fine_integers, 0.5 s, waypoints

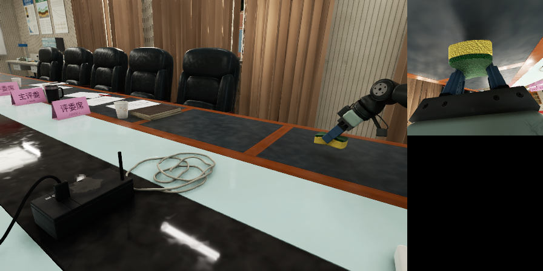R 736 213 72, 48 35 -80, -59 81 1, 46. Camera -5 790 359, 93 -15 -33, -15 -99 1
73565,21310,7191,-7783,24017,2638,4628

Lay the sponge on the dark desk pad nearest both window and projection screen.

74180,19555,2722,-7763,24025,2585,4478
